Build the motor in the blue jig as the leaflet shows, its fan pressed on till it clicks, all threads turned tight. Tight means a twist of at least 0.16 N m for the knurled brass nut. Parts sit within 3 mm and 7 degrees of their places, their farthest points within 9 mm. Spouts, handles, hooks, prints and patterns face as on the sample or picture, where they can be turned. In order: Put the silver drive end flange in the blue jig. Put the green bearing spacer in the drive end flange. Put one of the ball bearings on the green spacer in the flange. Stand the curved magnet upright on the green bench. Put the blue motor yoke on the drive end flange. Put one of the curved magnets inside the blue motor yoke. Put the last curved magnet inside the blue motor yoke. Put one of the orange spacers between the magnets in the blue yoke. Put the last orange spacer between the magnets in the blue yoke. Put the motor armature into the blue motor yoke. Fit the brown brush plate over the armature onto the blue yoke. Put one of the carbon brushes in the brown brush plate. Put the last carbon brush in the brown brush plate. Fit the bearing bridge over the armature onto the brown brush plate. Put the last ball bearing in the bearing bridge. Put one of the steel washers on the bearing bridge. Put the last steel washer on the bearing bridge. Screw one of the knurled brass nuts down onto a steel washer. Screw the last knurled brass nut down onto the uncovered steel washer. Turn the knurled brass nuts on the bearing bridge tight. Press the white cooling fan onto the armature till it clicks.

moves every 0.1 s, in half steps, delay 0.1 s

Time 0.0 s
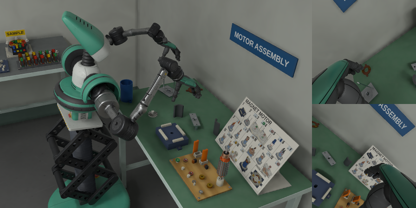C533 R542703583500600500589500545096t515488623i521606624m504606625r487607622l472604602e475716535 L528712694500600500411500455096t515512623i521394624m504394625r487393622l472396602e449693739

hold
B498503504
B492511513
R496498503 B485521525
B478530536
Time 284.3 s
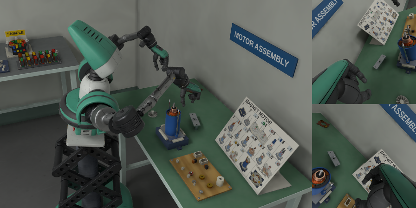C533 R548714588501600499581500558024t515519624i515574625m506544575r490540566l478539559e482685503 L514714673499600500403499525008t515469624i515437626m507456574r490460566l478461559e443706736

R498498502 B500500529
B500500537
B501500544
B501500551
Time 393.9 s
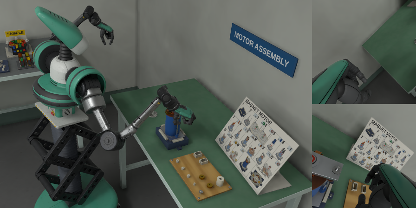C533 R545744577504600501599496512016t517525606i517569607m506543574r490541566l478539559e459752556 L432707742499600499403499474008t515469624i515437626m507456574r490460566l478461559e349712763

R524546414498538502500
R524546412498538502500
R524546414498536500500
R524546414498536500500
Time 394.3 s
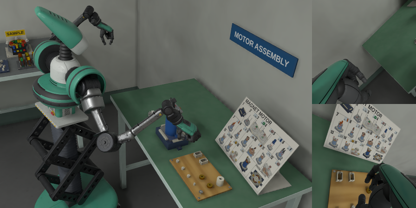C533 R550754559502600500599498484016t517525606i517569607m506543574r490541566l478539559e455754555 L431707742499600499403499474008t515469624i515437626m507456574r490460566l478461559e349712763

R526546413500536500500
R526546413500536500500
R524546414498538500500
R526546413498538500500
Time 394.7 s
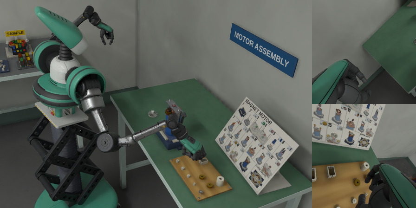C533 R554764540501600500591499459016t517525606i517569607m506543574r490541566l478539559e455754556 L431707742499600499403499474008t515469624i515437626m507456574r490460566l478461559e349712763

R526546413498536500500
R526546413498536500500e524476495
R525542418498536500500
R524538424498532500500
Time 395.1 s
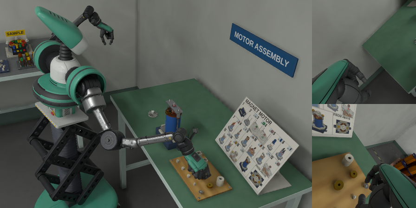C533 R559774521500600500577500436016t517525606i517569607m506543574r490541566l478539559e459751556 L432707742499600499403499474008t515469624i515437626m507456574r490460566l478461559e349712763

R518534444500524498500
R511528471500514498500
R504520491
hold
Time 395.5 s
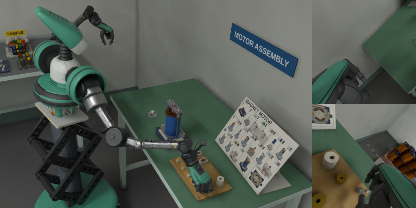C533 R562781511500600500566500425016t517525606i517569607m506543574r490541566l478539559e465746556 L432707742499600499403499474008t515469624i515437626m507456574r490460566l478461559e349712763

hold
R500498500
hold
R500502498498500500500
R498508498
